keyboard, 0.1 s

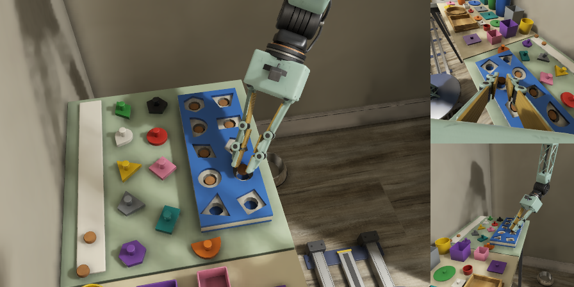R 68 789 574, -34 70 -63, -88 -1 47, 23. Camera 1644, 0 79 62, 100 0 0

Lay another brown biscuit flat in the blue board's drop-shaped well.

> x1
